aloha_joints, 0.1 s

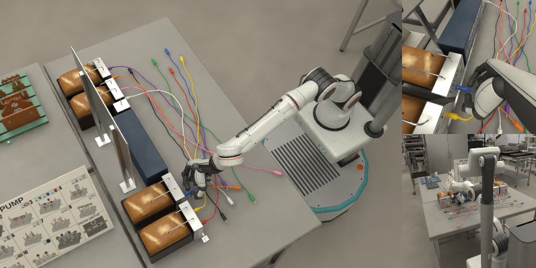R joints -7 38 67 -39 68 103, 842 50 42, 46 36 -81, -5 -90 -43, 8, tips 24 46 155, 28 87 157, 9 62 96, -15 59 84, -31 57 77. Torso joints 351. Base. Camera 1184 589 1583, -29 -42 -86, -86 51 4
[-0.124, 0.666, 1.168, -0.673, 1.191, 1.806, 0.06, 0.024, 0.046, 0.155, 0.028, 0.087, 0.157, 0.009, 0.062, 0.096, -0.015, 0.059, 0.084, -0.031, 0.057, 0.077, 0.351, 0.000, 0.000, 0.000]

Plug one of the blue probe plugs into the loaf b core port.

[-0.124, 0.668, 1.165, -0.674, 1.194, 1.804, 0.05, 0.025, 0.047, 0.155, 0.026, 0.087, 0.157, 0.008, 0.062, 0.104, -0.015, 0.059, 0.090, -0.030, 0.057, 0.079, 0.351, 0.000, 0.000, 0.000]
